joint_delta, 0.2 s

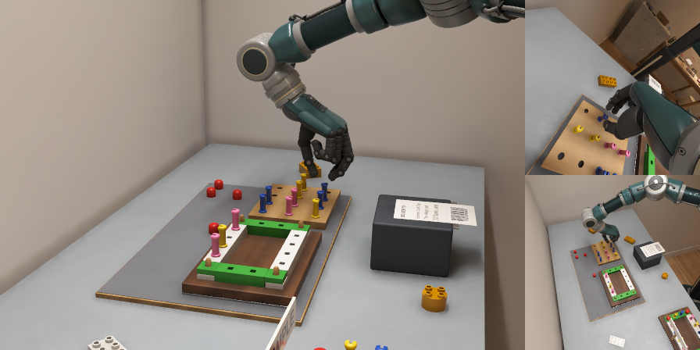R joints 57 103 -100 49 120 -102 172, 55 -700 75, 0 0 -100, -58 81 0, 18, tips 15 30 124, 24 63 125, 7 64 125, -10 40 66, -21 39 60. Torso joints 668. Base. Camera 829 74 443, -60 -73 -33, -77 64 0

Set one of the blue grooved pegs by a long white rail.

R501493483493517508503501t500500500m500500500r500500500l500500500 B500500500
